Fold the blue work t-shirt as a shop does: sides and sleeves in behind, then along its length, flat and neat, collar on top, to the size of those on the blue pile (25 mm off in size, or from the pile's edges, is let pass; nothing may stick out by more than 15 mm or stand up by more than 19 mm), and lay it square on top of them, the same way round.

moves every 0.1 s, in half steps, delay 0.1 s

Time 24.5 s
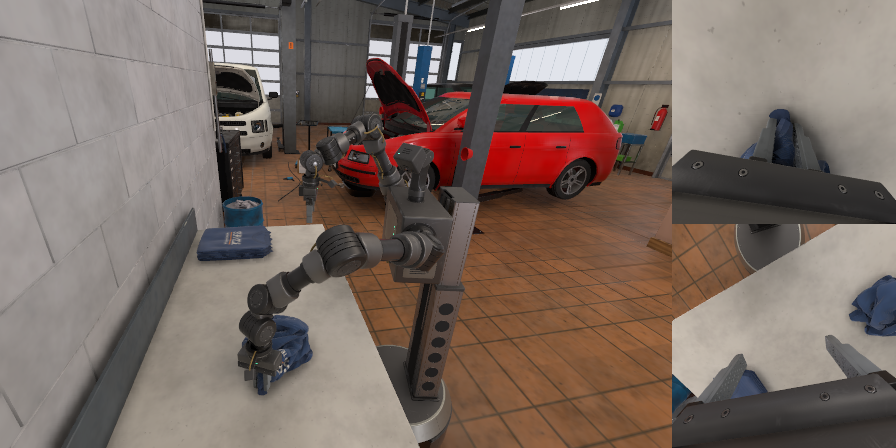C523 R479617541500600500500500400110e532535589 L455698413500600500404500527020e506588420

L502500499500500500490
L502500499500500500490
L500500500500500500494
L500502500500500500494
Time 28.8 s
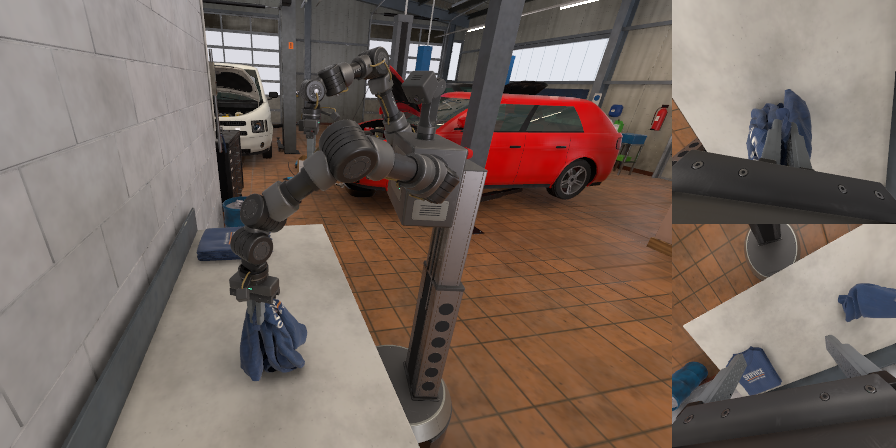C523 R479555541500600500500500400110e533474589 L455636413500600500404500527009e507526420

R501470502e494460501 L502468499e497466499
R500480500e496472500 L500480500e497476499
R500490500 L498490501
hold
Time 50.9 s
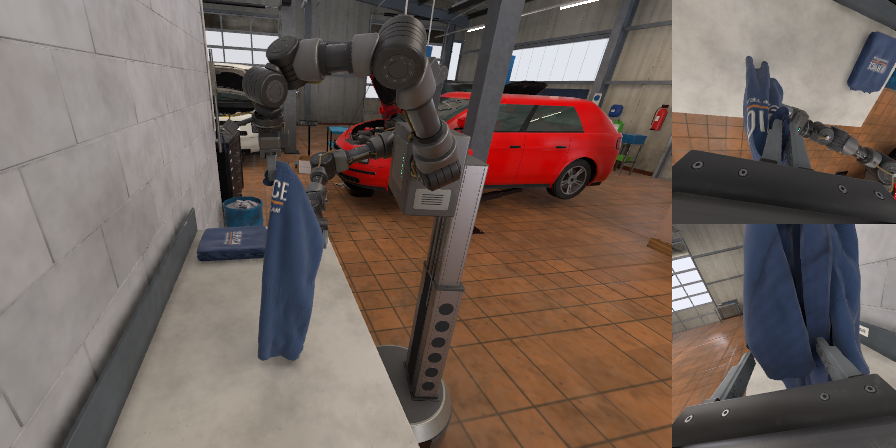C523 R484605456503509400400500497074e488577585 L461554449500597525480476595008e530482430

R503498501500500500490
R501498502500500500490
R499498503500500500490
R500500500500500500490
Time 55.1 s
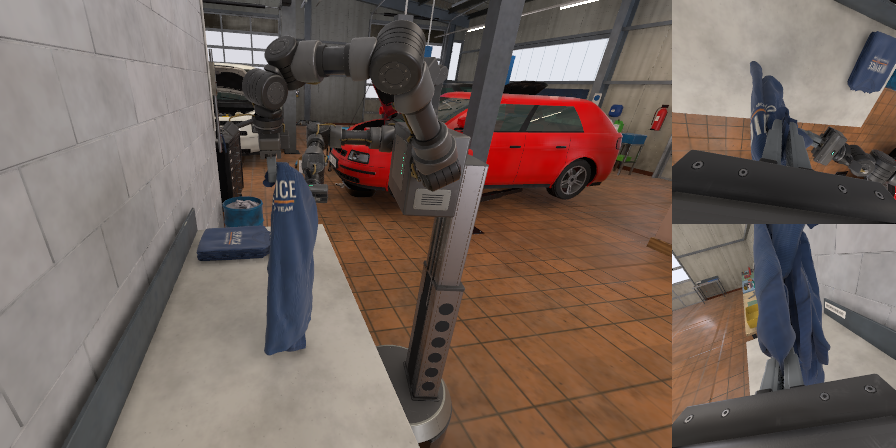C523 R481588480497530405400500503004e481549606 L461555450500597525480476595008e529484428

R493452535513504500500 L501502502
R490450534513506498500e511422522 L501502502
R489448532513506498500 L501504502
R488444530513506498500 L501504502
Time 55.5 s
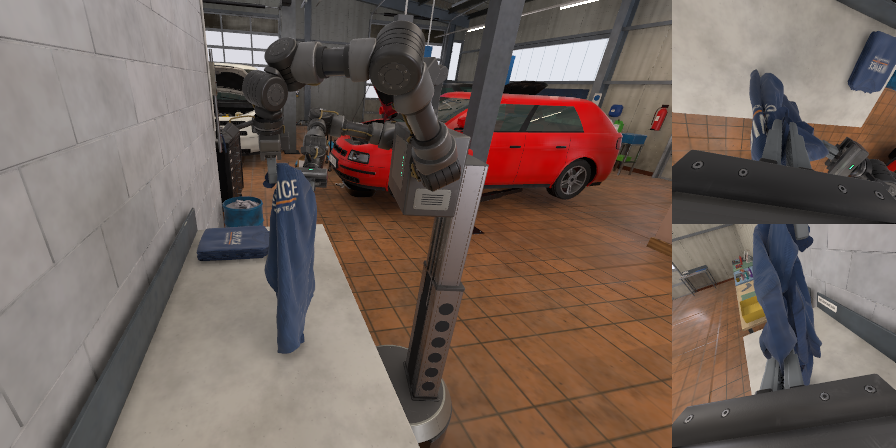C523 R479576488493540408400500507004e483531613 L461556450500597525480476595008e529485427

R488442530513506498500 L501504502
R487442529513506498500 L501504502
R486442527513508498500 L501504502
R485440525511508499500 L501506502
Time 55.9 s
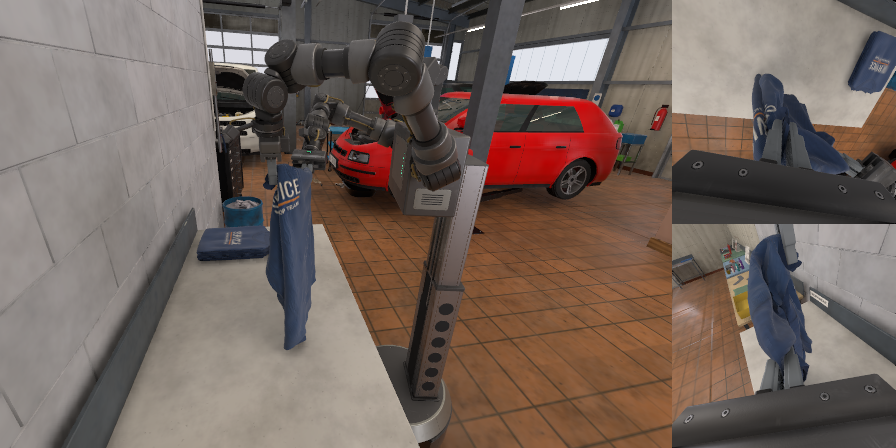C523 R476565494490548413401501512004e487517616 L461557450500597525480476595008e528485427

R486438522511506499500 L501506502
R487438515513506498500 L502506504
R486438512513506498500e534434492 L502506504
R488440508511506499500 L502508504
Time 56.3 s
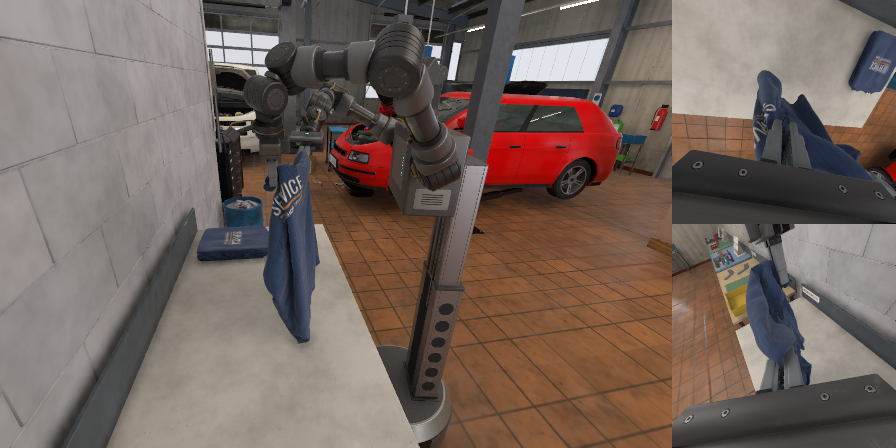C523 R473553498487555417401500516004e493505617 L461558451500597525480476595008e528486426

R489438505509506500500 L502508504
R490438503506506499500 L500508504
R487438502506506499500 L499510507
R487436500506506499500 L500512509
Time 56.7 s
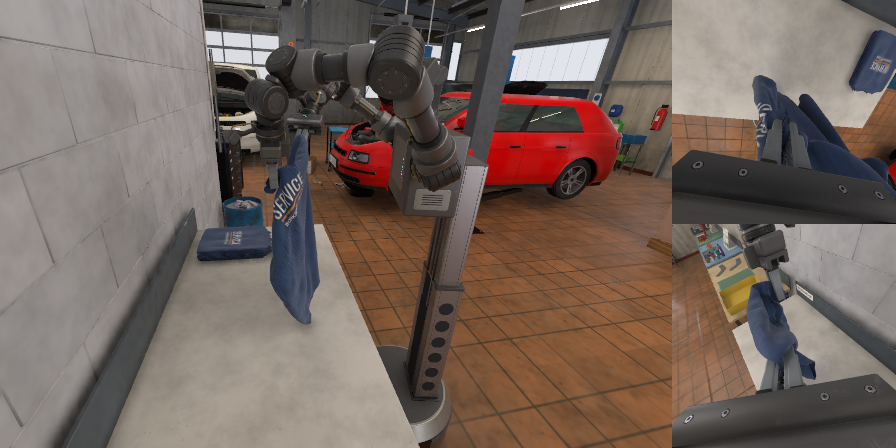C523 R471540498484559421402500520004e499495615 L461560452500597525480476595008e528487426

R488438499506506499500 L500512509
R489436496504506498500 L502514508
R490436494504506498500 L502514508
R492440493504506500500 L502512508
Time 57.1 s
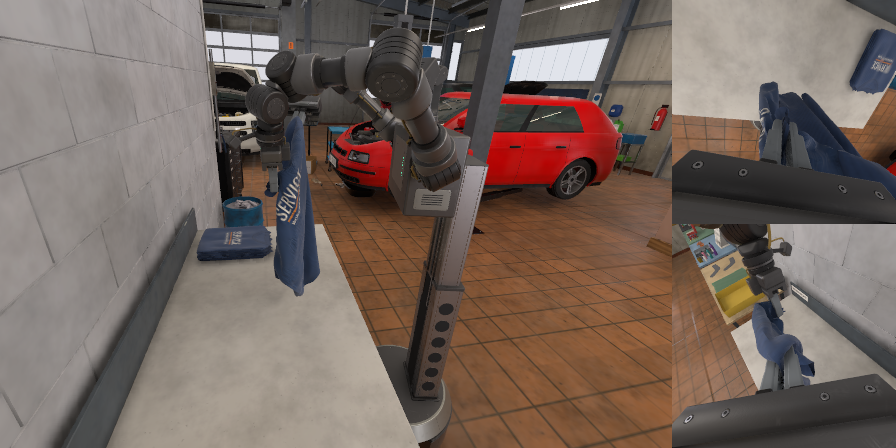C523 R468527498482562424403500524004e504489611 L462563453500597525480476595008e527488425

R492448493504506500500 L500510509
R495464494 L501508506
R496476497 L500506504
hold
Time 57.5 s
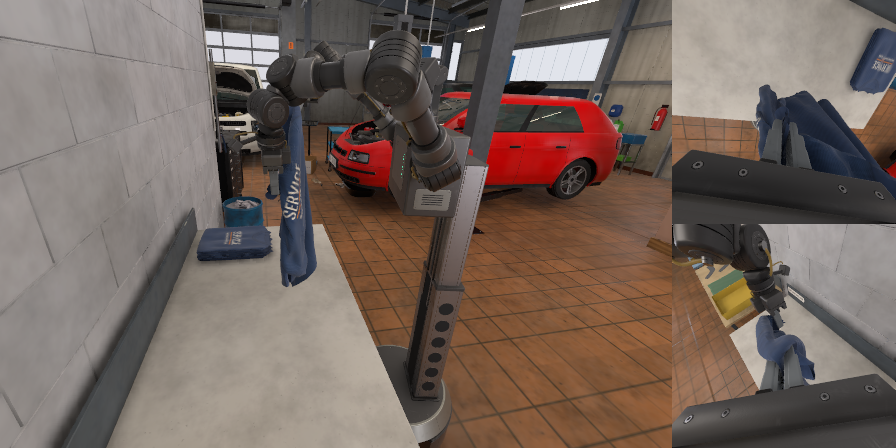C523 R467519496480564426404500526004e507485607 L462565454500597525480476595008e527489424

R498496501
hold
hold
hold
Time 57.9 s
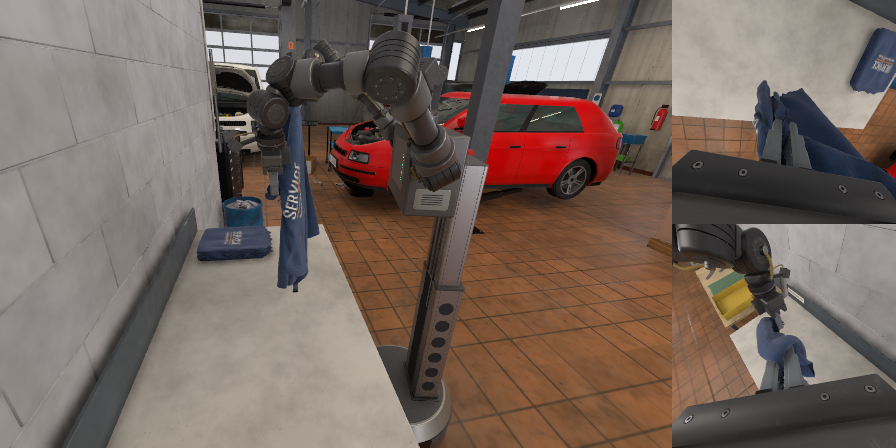C523 R467519496480564426404500526004e507485606 L461565455500597525480476595008e526489424

hold
hold
R501498502
hold
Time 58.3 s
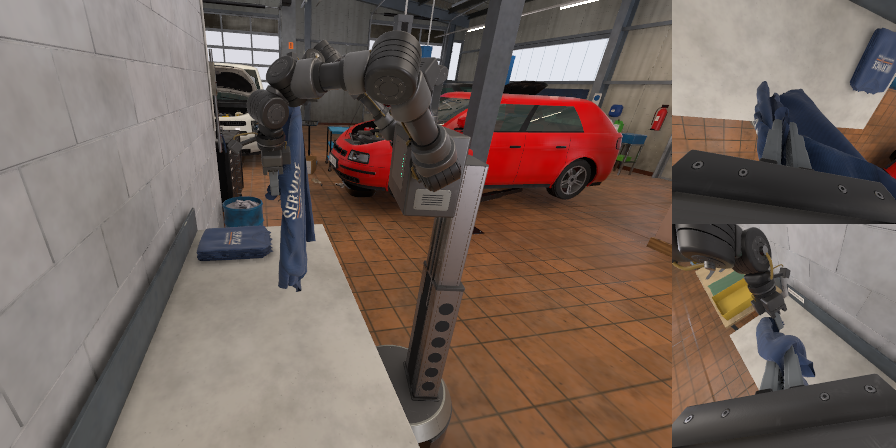C523 R467519496480564426404500526004e507485607 L461565455500597525480476595008e526489424

hold
hold
hold
hold
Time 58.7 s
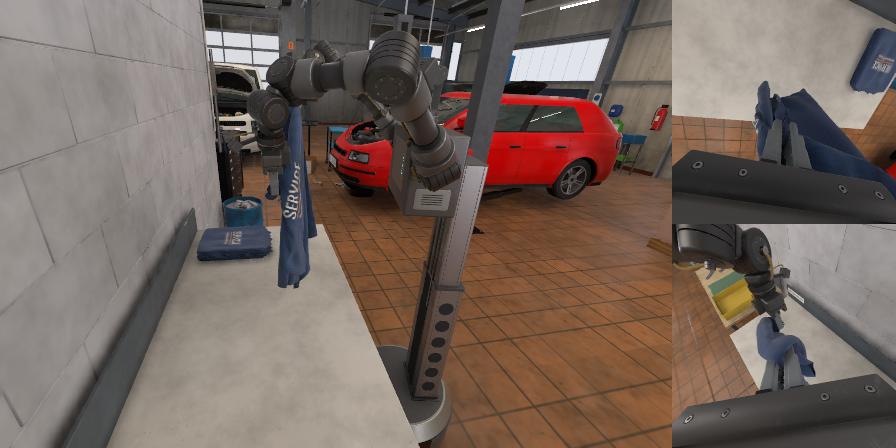C523 R467519496480564426404500526004e507485607 L461565455500597525480476595008e526489424

hold
hold
hold
hold
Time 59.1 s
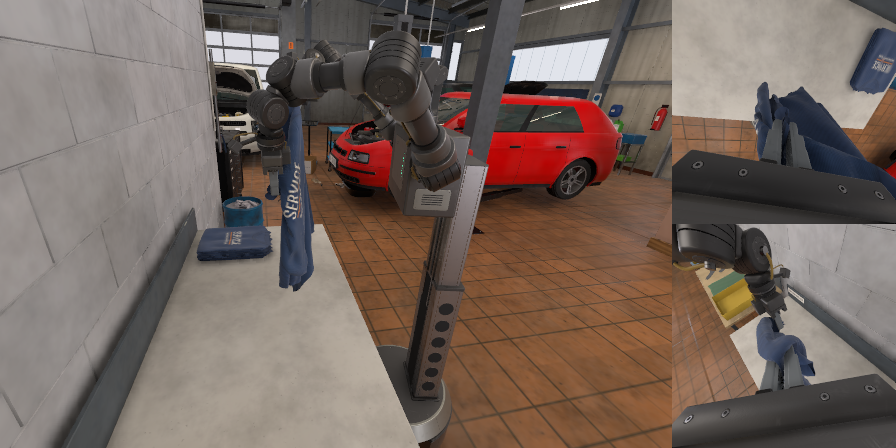C523 R467519496480564426404500526004e507485607 L461565455500597525480476595008e526489424

hold
hold
hold
hold
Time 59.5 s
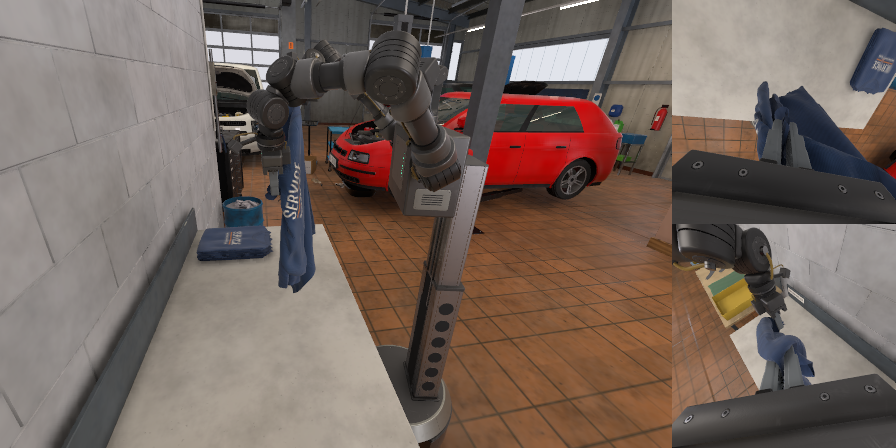C523 R467519496480564426404500526004e507485607 L461565455500597525480476595008e526489424

hold
hold
hold
hold
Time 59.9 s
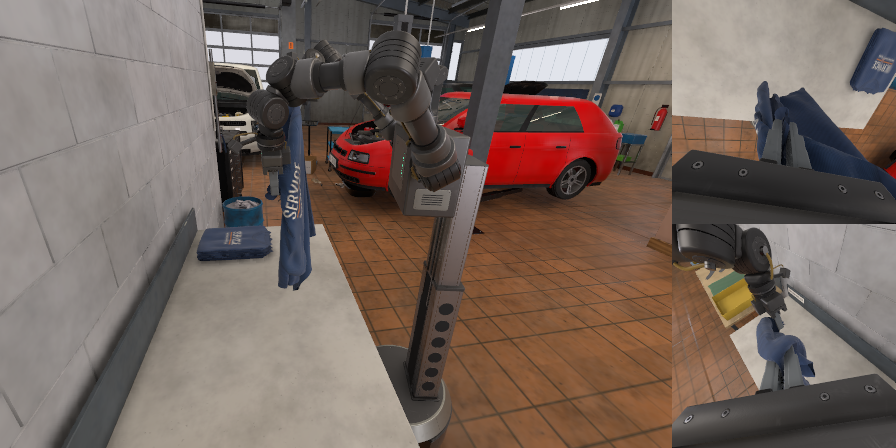C523 R467519496480564426404500526004e507485607 L461565455500597525480476595008e526489424

hold
hold
hold
hold
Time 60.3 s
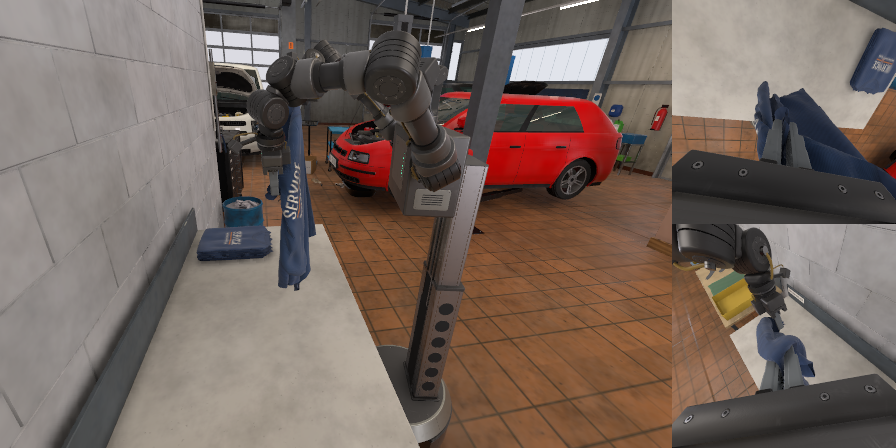C523 R467519496480564426404500526004e507485607 L461565455500597525480476595008e526489424

hold
hold
hold
hold
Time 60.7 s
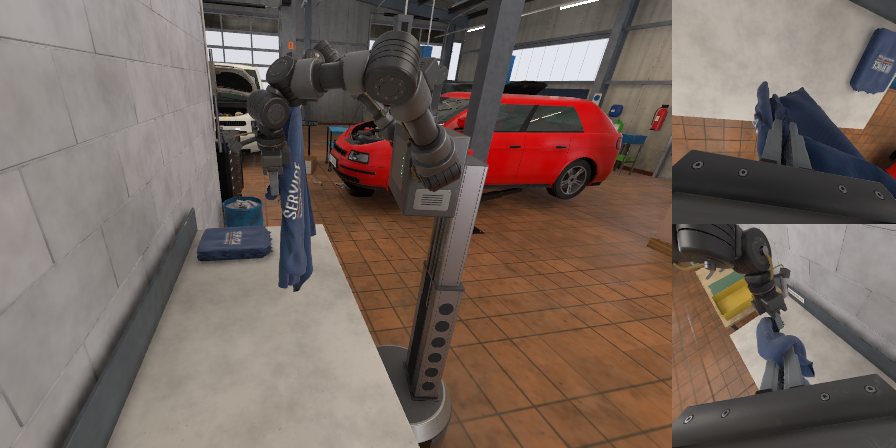C523 R467519496480564426404500526004e507485607 L461565455500597525480476595008e526489424

hold
hold
hold
hold
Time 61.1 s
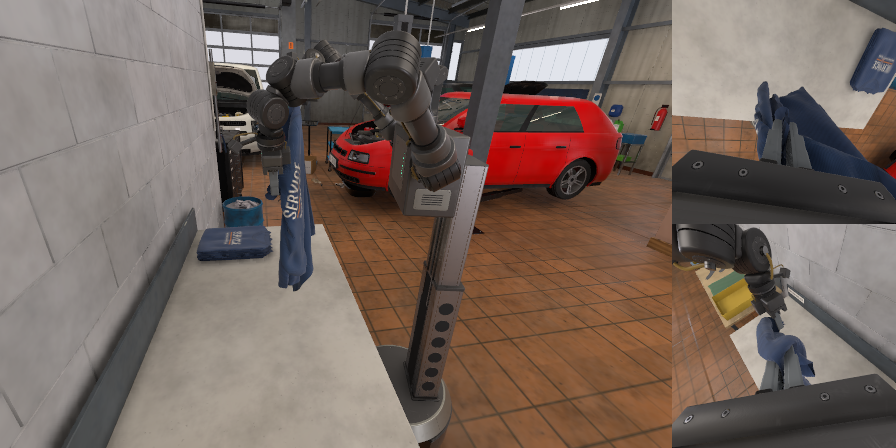C523 R467519496480564426404500526004e507485607 L461565455500597525480476595008e526489424

hold
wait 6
L503498501500500500510
L502496499500500500529
L500492496
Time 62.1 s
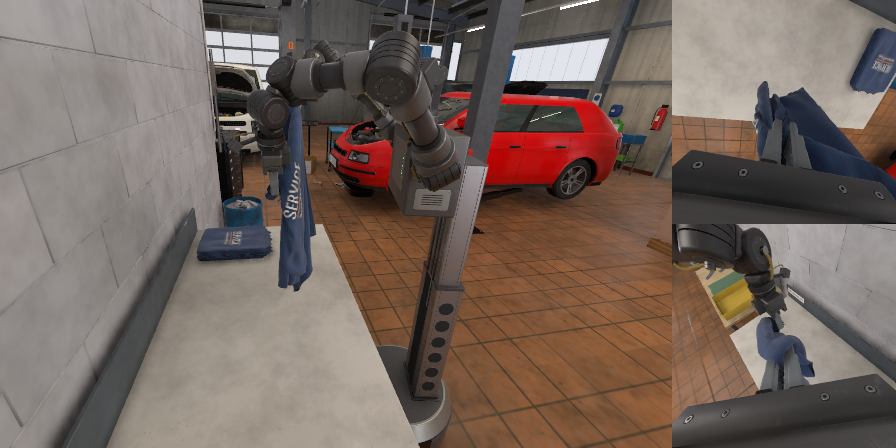C523 R467519496480564426404500526004e507485607 L462565455500597525480476595015e527489424

L500488491500500500540
L501488484500500500535
L502492472498500501531
L502496450
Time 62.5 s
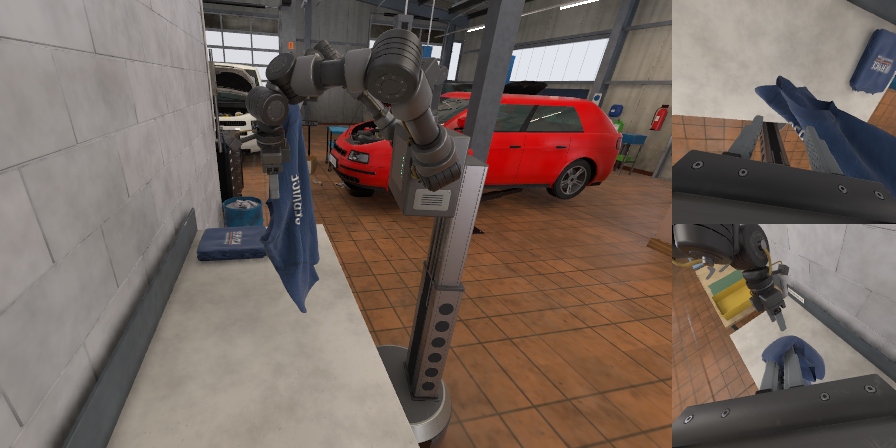C523 R467519496480564426404500526004e507485607 L461563452500597525479476595072e528488424

L501500428500500500509
L502504412
L500506409
L500504427
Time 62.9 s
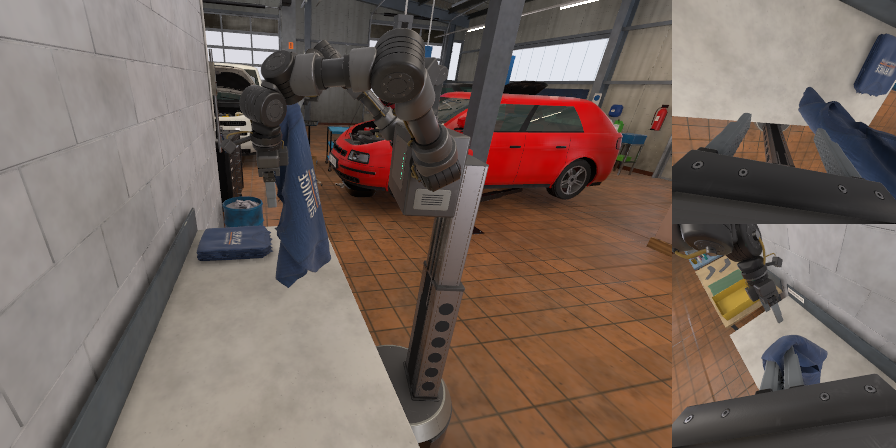C523 R467519496480564426404500526004e507485607 L462563440500597525480476595088e529489423

L500504451
L501502479
L500500496498500501503
hold
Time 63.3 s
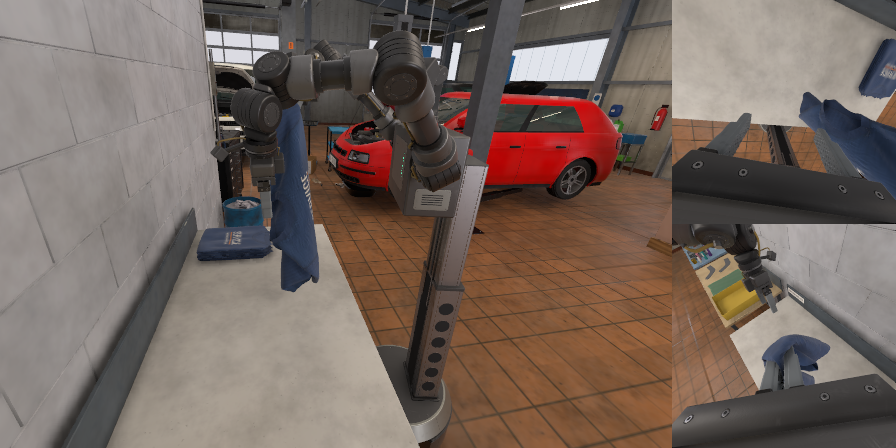C523 R467519496480564426404500526004e507485607 L462564428500597525479476595088e529489423

hold
hold
hold
hold
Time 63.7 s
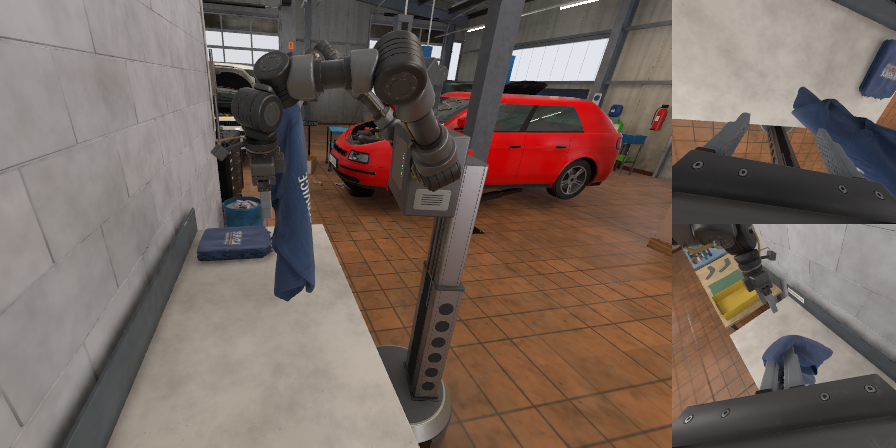C523 R467519496480564426404500526004e507485607 L461564428499597524480476595091e529489423

hold
hold
hold
hold
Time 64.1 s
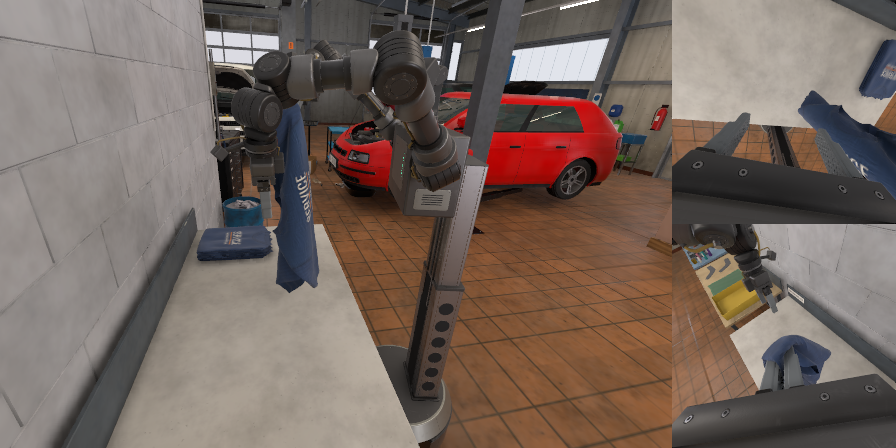C523 R467519496480564426404500526004e507485607 L461564428499597524480476595091e529489423

hold
hold
hold
hold
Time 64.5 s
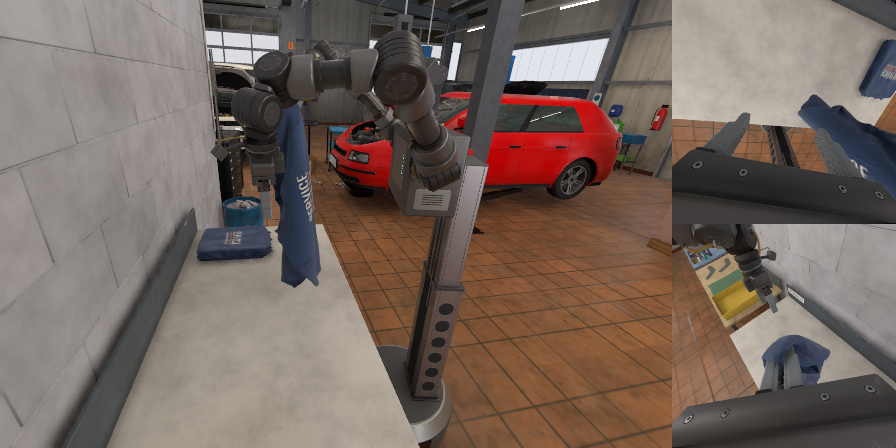C523 R467519496480564426404500526004e507485607 L461564428499597524480476595091e529489423

hold
hold
hold
hold
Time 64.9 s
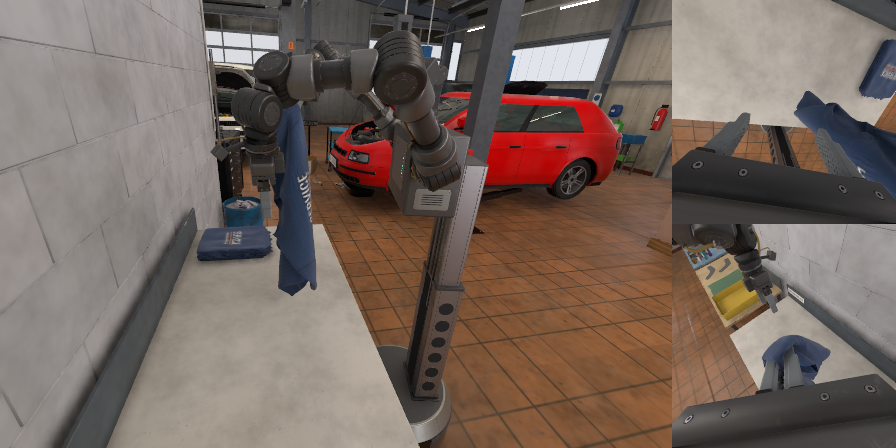C523 R467519496480564426404500526004e507485607 L461564428499597524480476595091e529489423

hold
hold
hold
hold
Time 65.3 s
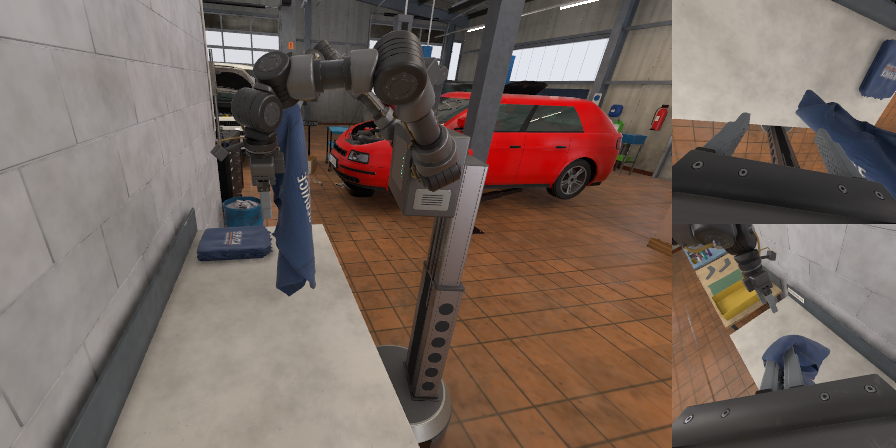C523 R467519496480564426404500526004e507485607 L461564428499597524480476595091e529489423

hold
hold
hold
hold
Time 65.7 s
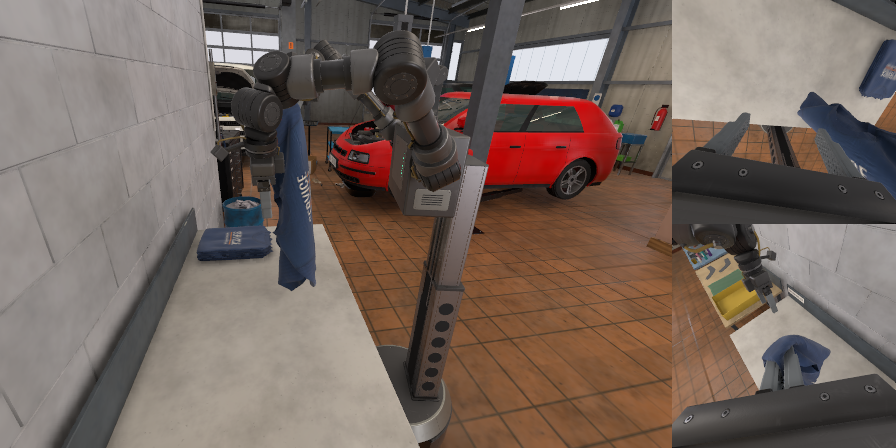C523 R467519496480564426404500526004e507485607 L461564428499597524480476595091e529489423

hold
hold
hold
hold
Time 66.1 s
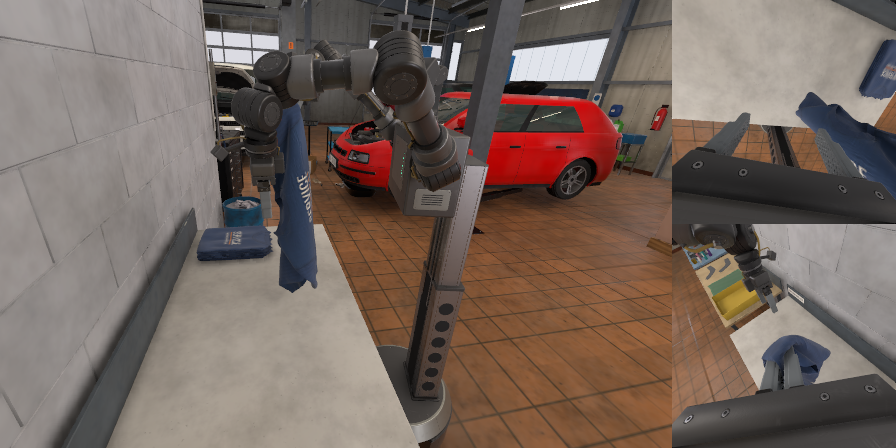C523 R467519496480564426404500526004e507485607 L461564428499597524480476595091e529489423

hold
hold
hold
hold
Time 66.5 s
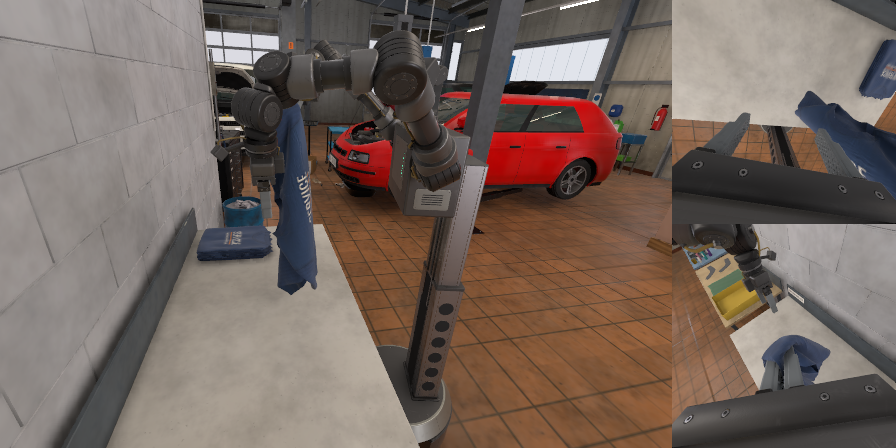C523 R467519496480564426404500526004e507485607 L461564428499597524480476595091e529489423

hold
hold
hold
hold
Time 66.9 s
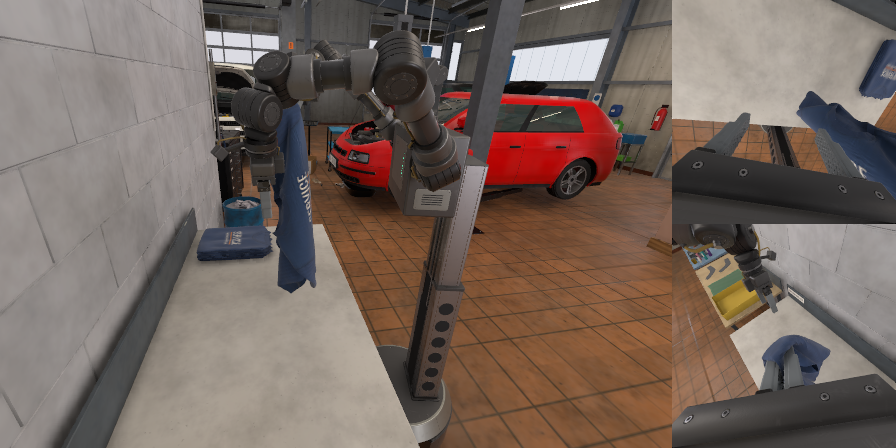C523 R467519496480564426404500526004e507485607 L461564428499597524480476595091e529489423

hold
R502500504502498499500
R503500505503496501500
R503500510503492501500
